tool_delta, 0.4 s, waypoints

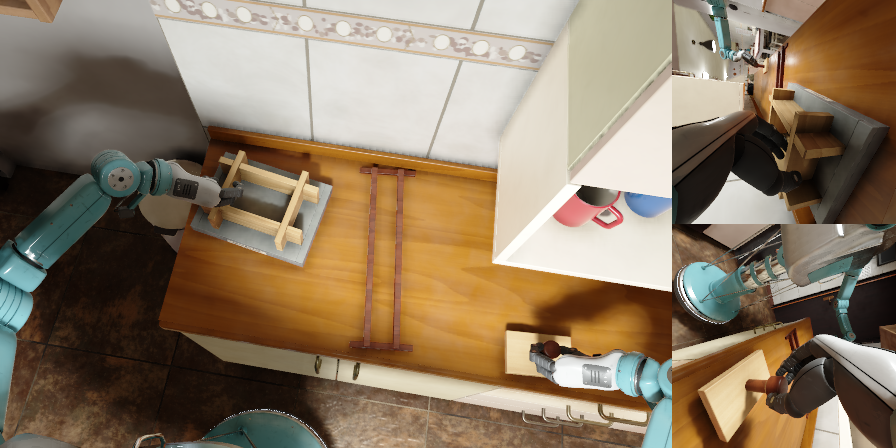R 392 954 130, -6 86 50, -99 0 -11, 25, tips 16 26 124, 21 66 125, 4 66 125. L -214 963 456, 30 79 54, -91 6 41, 30, tips 14 -24 124, 21 -69 126, 4 -69 125. Base. Camera 1044, 1 93 36, 100 -1 0

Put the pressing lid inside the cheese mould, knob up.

R443548471502500502485t501511498i500495498m500495498 L500509417500500500501t500501500i500500500m500499500 B500500500
